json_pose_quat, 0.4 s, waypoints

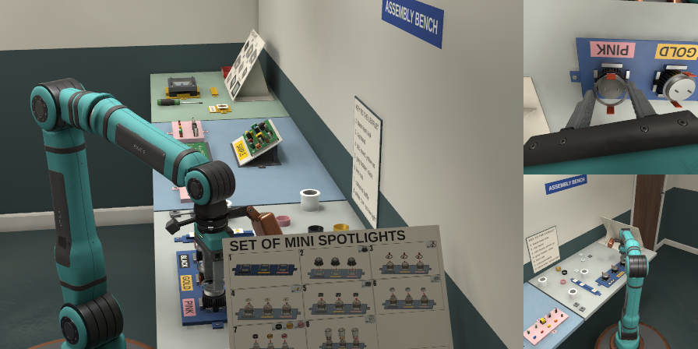R 341 -400 76, 0 0 -100, -18 98 0, 53. Base. Camera 118 -1952 858, 20 92 -33, 98 -21 -1
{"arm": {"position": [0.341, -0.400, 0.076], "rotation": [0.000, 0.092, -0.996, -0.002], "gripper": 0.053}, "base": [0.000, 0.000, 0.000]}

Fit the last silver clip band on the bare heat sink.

{"arm": {"position": [0.341, -0.400, 0.070], "rotation": [0.001, 0.079, -0.997, 0.000], "gripper": 0.047}}
